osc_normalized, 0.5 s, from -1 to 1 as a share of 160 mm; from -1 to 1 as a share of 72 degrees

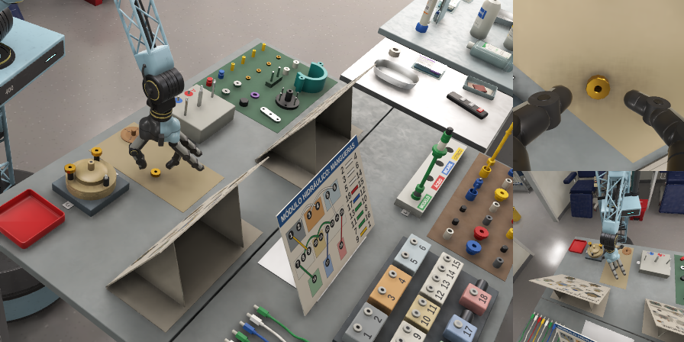R 636 -28 51, 0 0 -100, 87 50 0, 54, tips 0 -40 176, 30 125 157, 0 37 178, -30 123 158. Base. Camera 1143 -1217 1239, -13 73 -67, 93 33 18

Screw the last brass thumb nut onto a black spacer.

[0.002, -0.005, -0.149, 0.000, 0.000, 0.004, 0.53, 0.000, 0.040, 0.000, 0.000, 0.000, 0.000, 0.000, -0.043, 0.000, 0.000, 0.000, 0.000, 0.000, 0.000, 0.000]
